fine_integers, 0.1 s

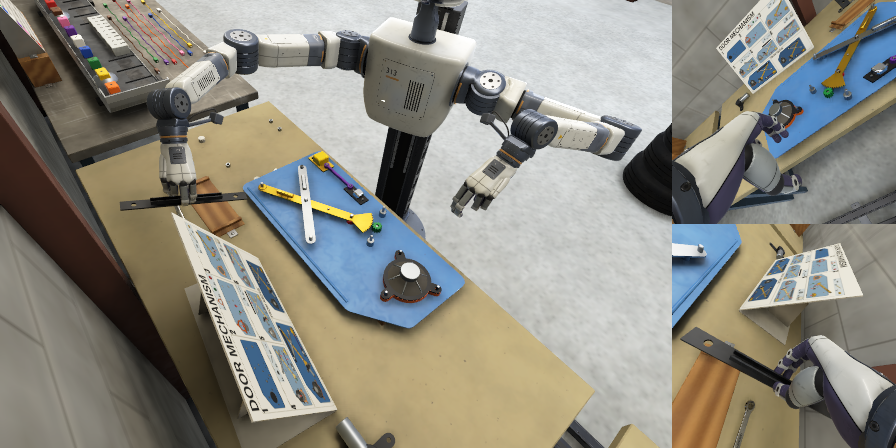R 736 -329 131, 13 -13 -98, 65 76 -1, 9, tips 15 34 124, 23 57 126, 6 58 124, -10 43 56, -22 42 51. L 421 300 161, 0 0 -100, -91 42 0, 60, tips 15 -9 125, 24 -85 125, 6 -84 125, -10 -40 66, -22 -39 59. Base. Camera 1149 266 826, -58 -26 -77, -47 88 6
73567,-32906,13112,10288,27852,-1095,852,1481,3416,12383,2335,5716,12578,557,5819,12420,-1013,4268,5603,-2174,4156,5070,42053,29980,16127,16835,-26479,27,6049,1496,-909,12452,2366,-8468,12547,613,-8449,12523,-973,-4044,6563,-2150,-3930,5935,0,0,0

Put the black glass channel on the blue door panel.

74443,-30355,12812,7557,28656,-845,0,1894,5732,11473,2055,4178,11955,516,4926,11997,-1050,4221,5588,-2098,4079,5108,42027,30015,16133,16833,-26479,48,6044,1501,-917,12454,2362,-8458,12546,610,-8444,12520,-973,-4043,6570,-2133,-3931,5944,6,21,0
